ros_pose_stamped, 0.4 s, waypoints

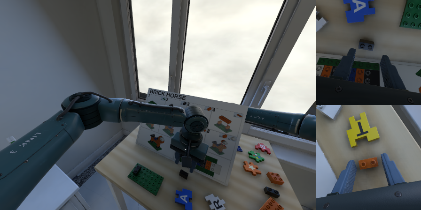R 620 -229 19, 36 35 -87, 71 -71 0, 46. L 367 -86 62, 0 1 -100, 52 85 1, 46. Base. Camera 120 4 447, 88 4 -48, 4 -100 0
right_pose: {position: {x: 0.6202, y: -0.2290, z: 0.0192}, orientation: {x: -0.893, y: -0.369, z: -0.239, w: 0.097}}
right_gripper: {position: 0.0464}
left_pose: {position: {x: 0.3666, y: -0.0859, z: 0.0623}, orientation: {x: -0.272, y: -0.962, z: -0.004, w: 0.004}}
left_gripper: {position: 0.0464}
base: {forward: 0.0000, left: 0.0000, turn_left: 0.000}

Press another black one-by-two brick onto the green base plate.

right_pose: {position: {x: 0.6201, y: -0.2287, z: 0.0201}, orientation: {x: -0.893, y: -0.369, z: -0.240, w: 0.097}}
left_pose: {position: {x: 0.3672, y: -0.0947, z: 0.0575}, orientation: {x: -0.253, y: -0.967, z: 0.002, w: 0.002}}
